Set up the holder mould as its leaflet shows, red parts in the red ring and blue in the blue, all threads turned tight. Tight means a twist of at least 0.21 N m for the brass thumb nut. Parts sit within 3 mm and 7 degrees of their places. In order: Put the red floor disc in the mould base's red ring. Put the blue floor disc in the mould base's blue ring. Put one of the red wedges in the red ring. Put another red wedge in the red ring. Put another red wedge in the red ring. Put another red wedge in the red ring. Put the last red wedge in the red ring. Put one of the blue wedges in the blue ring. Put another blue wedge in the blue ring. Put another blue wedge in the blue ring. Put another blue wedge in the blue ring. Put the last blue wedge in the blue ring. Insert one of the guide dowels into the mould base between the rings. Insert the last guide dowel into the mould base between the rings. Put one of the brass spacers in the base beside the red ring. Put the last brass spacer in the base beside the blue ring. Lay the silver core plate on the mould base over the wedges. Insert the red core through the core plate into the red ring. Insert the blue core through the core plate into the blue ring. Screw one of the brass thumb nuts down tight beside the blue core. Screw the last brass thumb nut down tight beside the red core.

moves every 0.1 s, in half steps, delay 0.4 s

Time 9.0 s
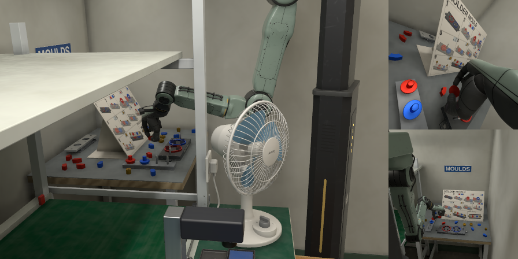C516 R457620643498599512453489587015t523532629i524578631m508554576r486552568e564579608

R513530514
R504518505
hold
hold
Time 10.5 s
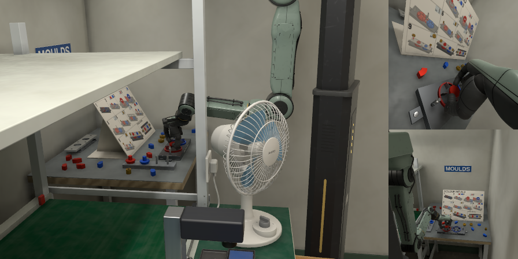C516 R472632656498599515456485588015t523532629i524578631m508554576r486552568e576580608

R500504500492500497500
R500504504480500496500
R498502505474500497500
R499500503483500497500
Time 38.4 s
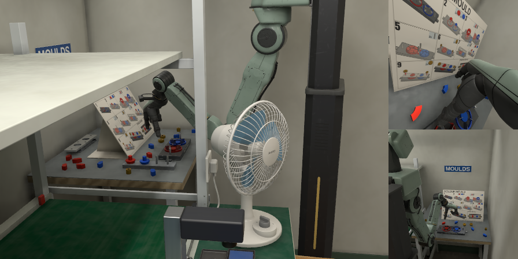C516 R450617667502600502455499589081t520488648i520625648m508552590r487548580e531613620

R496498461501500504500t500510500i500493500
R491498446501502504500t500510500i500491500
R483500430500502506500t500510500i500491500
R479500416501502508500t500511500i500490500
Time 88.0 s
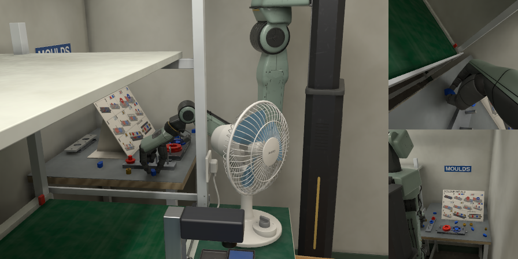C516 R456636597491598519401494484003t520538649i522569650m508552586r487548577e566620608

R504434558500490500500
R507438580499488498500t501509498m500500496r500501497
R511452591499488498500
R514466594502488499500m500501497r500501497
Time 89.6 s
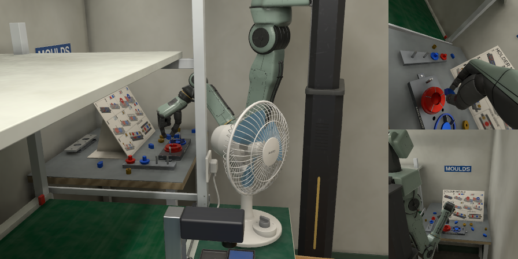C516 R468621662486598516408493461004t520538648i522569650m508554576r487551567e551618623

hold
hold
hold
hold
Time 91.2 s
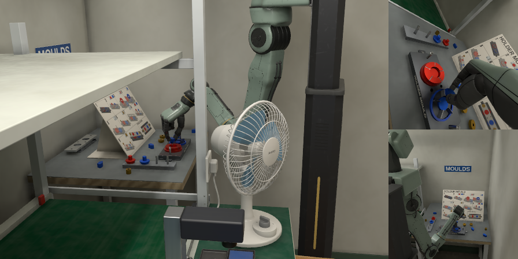C516 R470629674487597518410496457004t520538648i522569650m508554576r487551567e551617625

hold
hold
hold
Rt501505499i501496499
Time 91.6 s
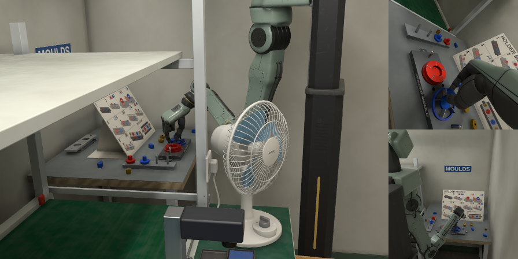C516 R470630674487597518410496457004t520538648i522569650m508554576r487551567e552617625

Rt499500500i500499500
Rt500499500i500501500
R500506500
Rt500498500i500500499
R501502502i500501499
R499492503t500494500i499503499
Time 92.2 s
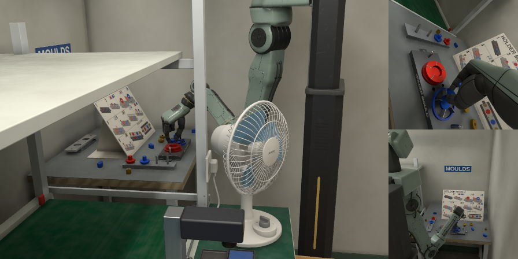C516 R470630674487597518410496457005t519538648i521570650m508554576r487551567e551617625

R496480501499500498500t501496500i500502500
R486472502497498497500t500494500i499506500m500500502r500499502
R470472506492496496500i499507501m500499506r500499506
R443484512486492496500t500498501m500496507r500497508
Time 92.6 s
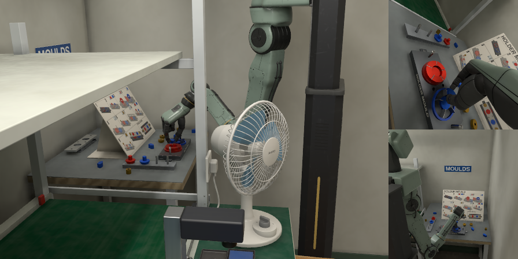C516 R471630674487597518410496457007t519537648i521572650m508554576r487551567e551617625

R419498516481490494500t500501500m500500506r500498508
R415512517480488492500t500501500i500501500m499501505r500499506
R425522514480490492500t500501500m499501505r500500504
R449526510488494495500m500499505
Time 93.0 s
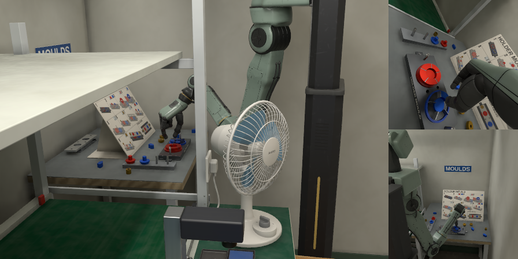C516 R467625674489598516410497456015t519531648i521577650m508554578r487550569e546616630

R470524506493496498500
R488516502m500500503r500500501
hold
hold
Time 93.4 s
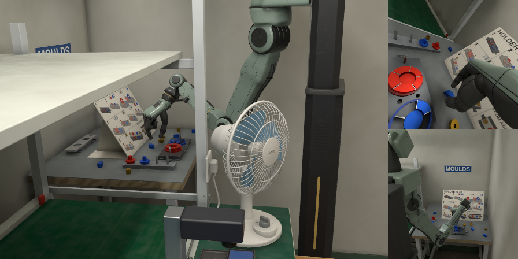C516 R449628678495600499414495449016t519531648i520581650m508553586r487548579e530607644

hold
hold
R500510500
R500520500501500502500t500501500i500498500
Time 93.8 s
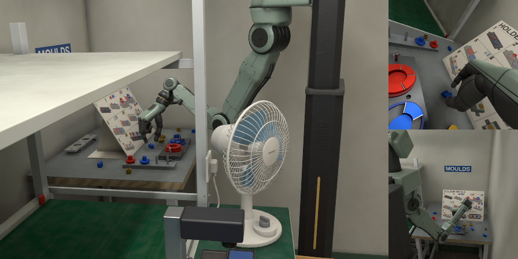C516 R446631678496600497415495447016t519532649i520581650m508552590r487548580e529606644

R500524500t500505500i500495500
R502522499i500495500
Rt500504500i501494500
R500504500t500504500i501494500
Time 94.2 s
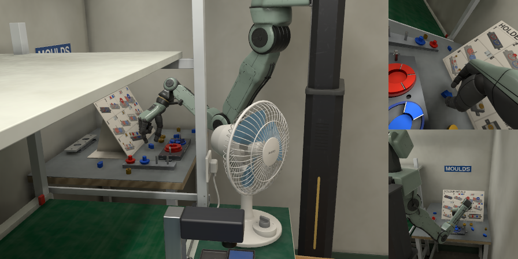C516 R446632678495600497415495448016t519532649i520581650m508552590r487548580e530607644

Rt500504500i501494500
Rt500504500i500494500
Rt500499500i500499500
Rt500503499i500495498m500500499r500500499
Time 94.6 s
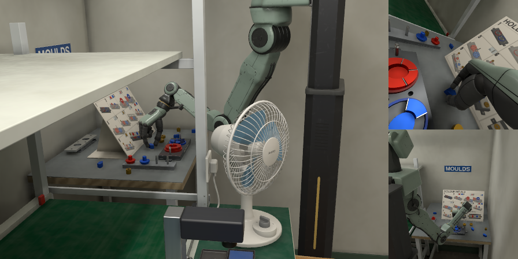C516 R446636678495600497415494448008t520536649i521575650m508552590r487548580e531607643

Rt501508498i502492497m500500496r500500497
Rt501511497i502490497r500500496
R500498500t501511497i501492497m500500496
R502486499500502500500t501511497i501491497m500500496r500500497
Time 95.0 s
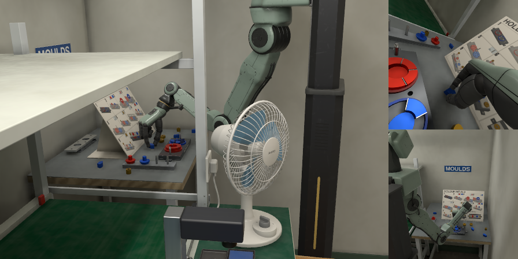C516 R446636678495600497415494448005t519538649i521571651m508552590r487548580e531607643

R506472500500504500500m500500496r500500497
R521464499500512500500m500500496r500500497
R537458498500522500500m500500496r500501497
R554458497500534500500m500500496r500501497
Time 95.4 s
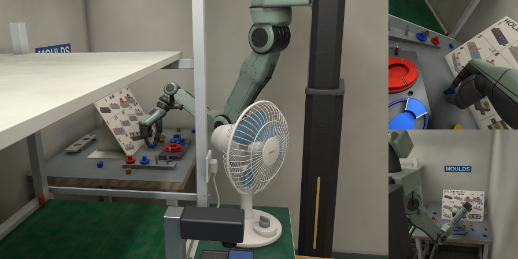C516 R446635678495600497415494448003t519539648i522570650m508552585r487548576e531607643

R566464495500540500500
R572472495499544498500m500500497r500501497
R573478497499546498500
R573488497499546498500m500501498r500501498
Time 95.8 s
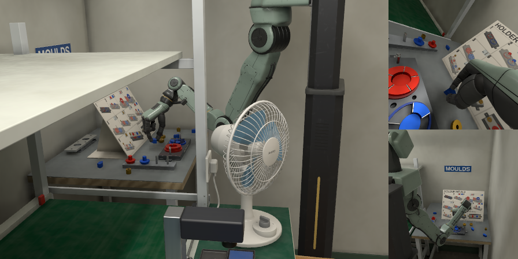C516 R452627678494600498409494459003t519539648i522570650m508553580r487549572e536610640

R573496497499546498500
R564506496499540498500m500501499r500501499
R554516497501532497500
R535522499501522497500
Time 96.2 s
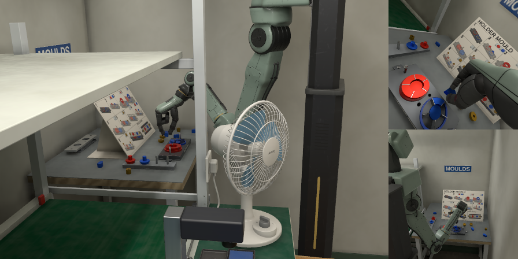C516 R468621677494600500401494492003t519539648i522570650m508553577r487550569e548616630

R519522500500512500500
R508514499
hold
R500500500501500497500
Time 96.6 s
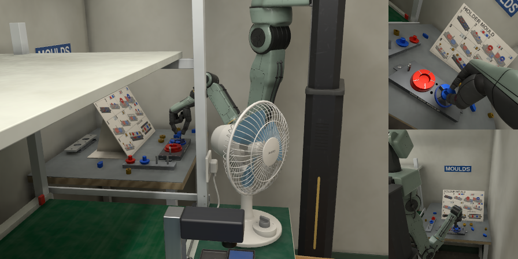C516 R481623676495600502402494520004t519539648i522570650m508554576r487551568e557619619

hold
hold
R498500501499504498500
R498502501499508496500
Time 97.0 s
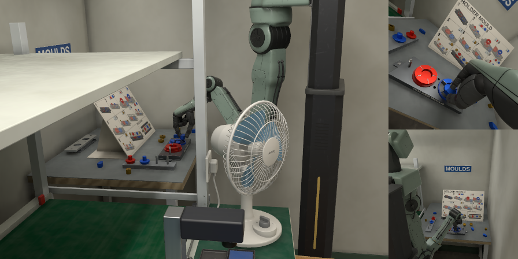C516 R483625676495600502403494523004t519539648i522570650m508554576r487551568e559619617

R498506501499506496500
R500508500
R500510500
R500512500
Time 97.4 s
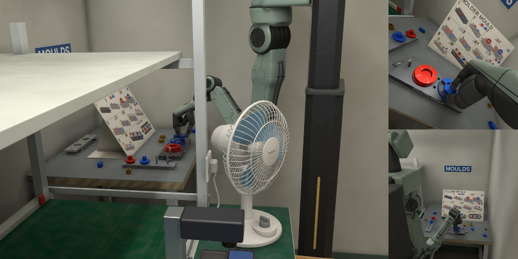C516 R483625676496600502403496526004t519539648i522570650m508554576r487551568e559619617

R498512501
R498508501
R498508501
R500510500
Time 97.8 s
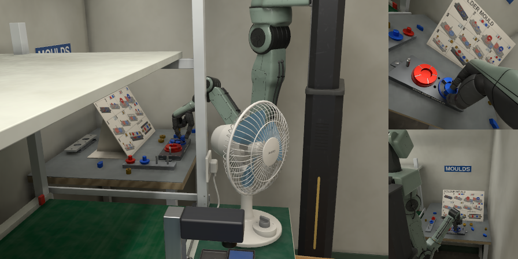C516 R483627677498600501404497527004t519539648i522570650m508554576r487551568e559619617

R500508500
hold
hold
hold
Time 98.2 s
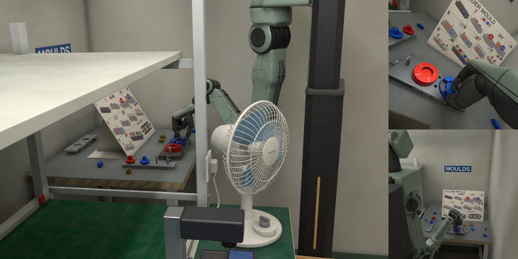C516 R483630677498600501404497527004t519539648i522570650m508554576r487551568e560619616

hold
R500502500t501505499i500496499
Rt500499500i500499500
Ri500501500
hold
Rt500500499i500502500
Rt500499500
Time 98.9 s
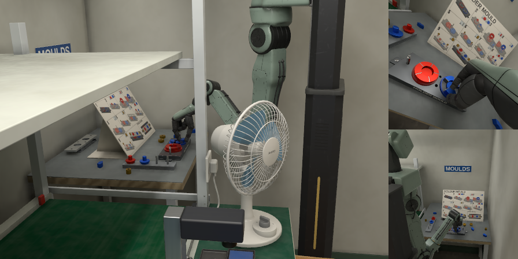C516 R483630677497600501404497527004t519539649i521570650m508554576r487551568e560619615

R500492500t500496500i499506500
R500480500t500498500i499504500
R501466508500502500500t500496500i499507500m500500502r500499503
R504460518502504499500t500497500i499506500m500501505r500499506
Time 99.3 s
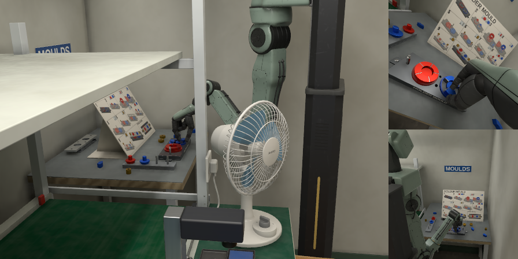C516 R483630677497600501404497527006t519537648i522571650m508554576r487551568e560619615

R508460537504510499500m500499505r500499506
R512464557506516498500t501499500m500499509r500499507
R517472579508522499500m500499505r500499506
R520482592510526499500m500502504r500499505
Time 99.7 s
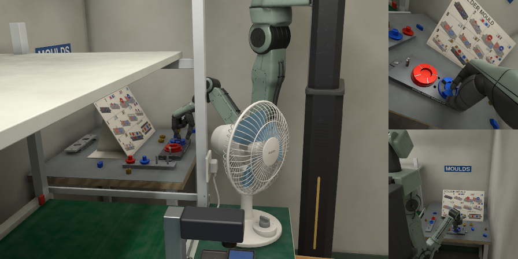C516 R483625678497600502404497528013t519533648i521577650m508554577r487551569e557619619

R521492596510526497500m500500503
R521498596509526495500m500500503
R520506599511528494500
R520516599511528496500m500500502
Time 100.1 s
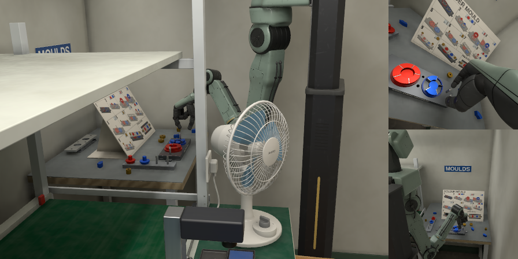C516 R486618692499600507409496541016t520532648i520581650m508553585r487549578e553617628

R520526594511526496500
R518532589511524494500
R514538575509520495500
R510540558508516498500
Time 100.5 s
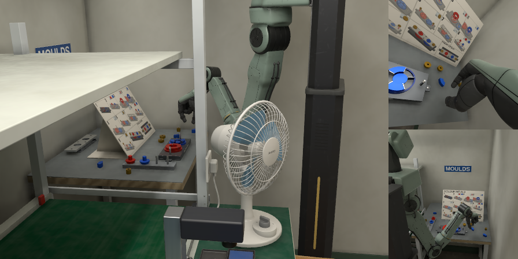C516 R491618714504599513419496559016t520532648i520581650m508553588r487549579e550615636

R507538535506512498500
R504530518
R502518506
R503506501502500499500
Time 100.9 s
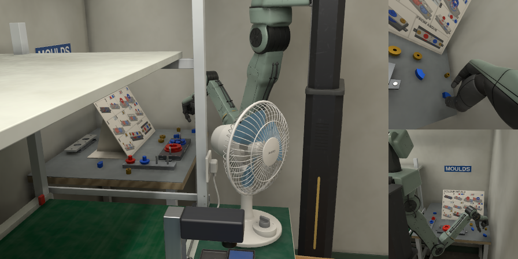C516 R495626733510598517430495571016t520532648i520581650m508553589r487549579e549614640

R500500500
hold
hold
hold
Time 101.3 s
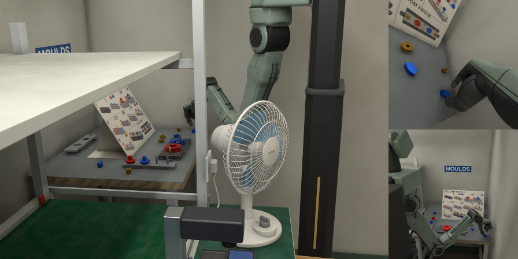C516 R496631737511598518433494574016t520532648i520581650m508553589r487549579e549614639

R499510498
R499520498t500501500i500499500
R499524498t500504500i501496500
R498520501
R500512500t499504500i500496500
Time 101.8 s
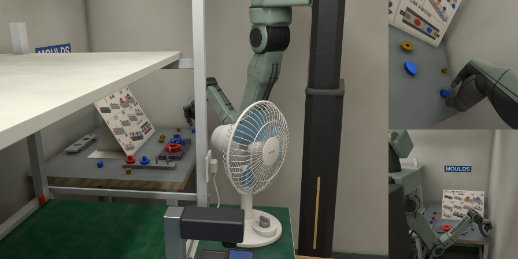C516 R496631737511598519433493574016t520532648i520581650m508553589r487549579e550614638

R500504500t500504500i500496500
Ri500496500
Rt500504500i500496500
Rt500504500i501496500
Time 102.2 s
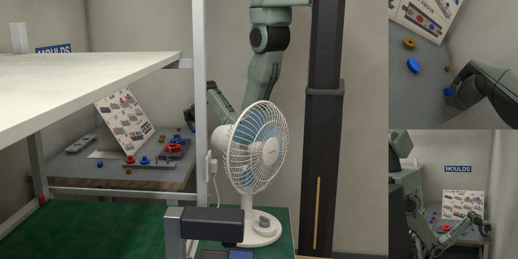C516 R496636736511598519433494574011t520535648i521577650m508553589r487549579e550615637

Rt500504500i501496500
Rt500501500i500499500
Rt500504498i500495498m500499499r500500499
R500498500t501508497i501492497m500499496r500500496
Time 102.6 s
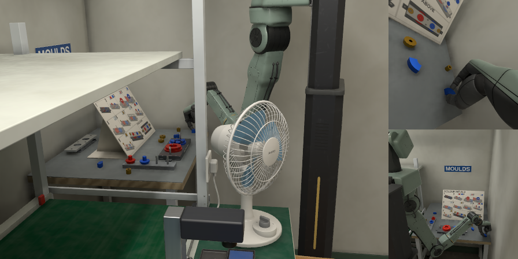C516 R496636736511598519433494574005t520539649i521573650m508553589r487549579e550615637

R500486500t501510497i502491497
R499472496m500500496r500500496
R493454485m500500496r500500497
R486438469m500500496r500500497
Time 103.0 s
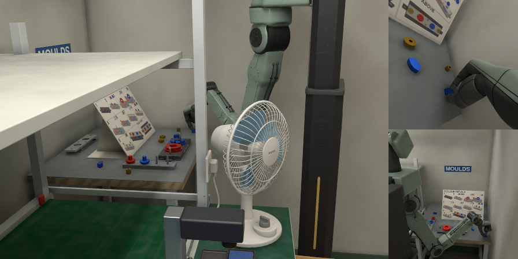C516 R496636736511598519433494574003t520540648i521572650m508553589r487549579e550615637

R476434447m500500496r500501497
R467438425
R459448408m500500496r500501497
R456460399
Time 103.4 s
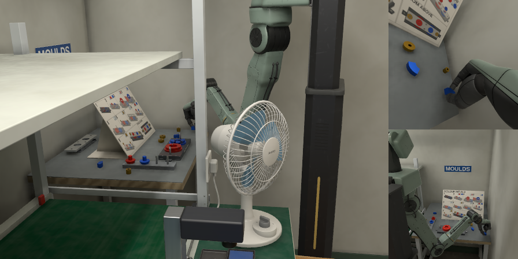C516 R495628734511598519433493574002t520540648i522571650m508552583r487549574e549614638

R455476395m500501497r500501497
R453490393
R453508393
R456526399
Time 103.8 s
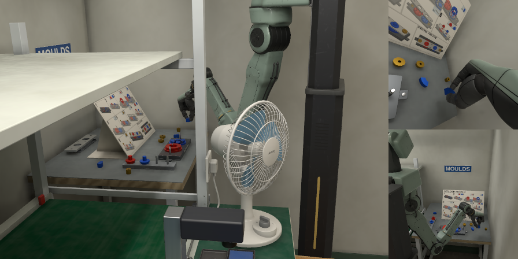C516 R487615717511597519433493574002t520540648i522571650m508552579r487550570e545615633

R464540417m500501499r500501499
R474546439
R484542465
R493532484
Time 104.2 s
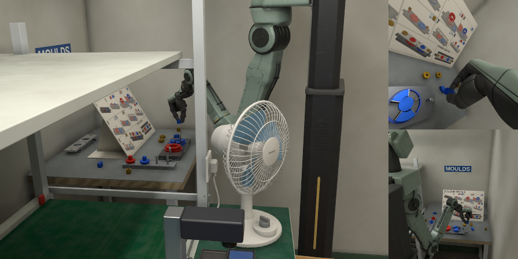C516 R477614694511597519433493574003t520541648i522571650m508553577r487551568e546617623

R498518494
R499506498498498501500
R500500500
hold
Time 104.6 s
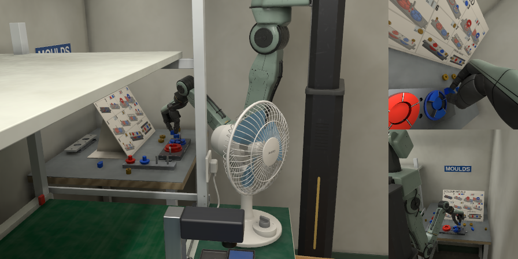C516 R472623682511597519433493574003t520541648i522571650m508554576r487552567e550618617

hold
hold
R501502502503502501500
R501504502504504501500
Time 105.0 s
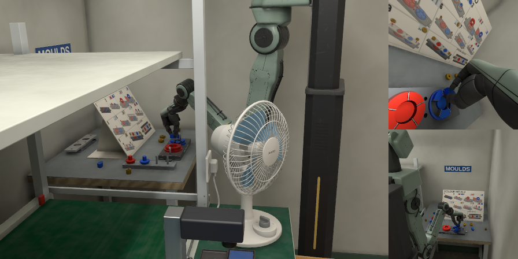C516 R472625682511598518432494573003t520541648i522571650m508554576r487552567e551618617

R501508502504504499500
R500510500
R500512500t502509498
R500512500
R501510497
